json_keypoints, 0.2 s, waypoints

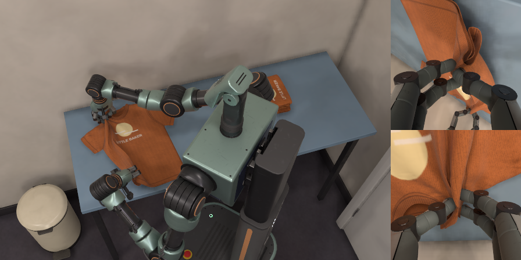R 662 -52 39, 5 -2 -100, 64 77 1, 2, tips 0 -8 142, 12 11 145, -12 11 145. L 383 124 92, 6 -68 -73, 56 62 -54, 0, tips 0 4 143, 12 -8 145, -12 1 143. Base. Camera -224 696 1616, 28 -48 -84, -86 -51 1
{"right": {"points": [656.0, -49.5, 158.9, 654.7, -60.6, 38.9, 668.7, -44.0, 39.2], "thumb": [0.0, -8.0, 142.5], "index": [11.5, 10.6, 145.3], "middle": [-11.5, 11.1, 145.3]}, "left": {"points": [375.5, 206.3, 179.1, 388.3, 130.5, 86.4, 377.0, 118.0, 97.2], "thumb": [0.0, 4.3, 142.7], "index": [11.5, -7.6, 145.4], "middle": [-11.5, 1.0, 142.5]}, "base": [0.0, 0.0, 0.000]}

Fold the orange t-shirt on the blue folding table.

{"right": {"points": [655.8, -53.2, 176.7, 653.5, -64.3, 56.9, 666.5, -49.1, 56.9], "thumb": [0.0, 9.1, 133.3], "index": [11.5, -4.2, 138.9], "middle": [-11.5, -4.6, 138.4]}, "left": {"points": [374.6, 204.6, 184.1, 387.3, 128.7, 91.4, 376.0, 116.2, 102.3], "thumb": [0.0, -12.2, 133.2], "index": [11.5, 9.5, 137.4], "middle": [-11.5, 8.9, 138.3]}, "base": [0.2, 0.2, 0.000]}
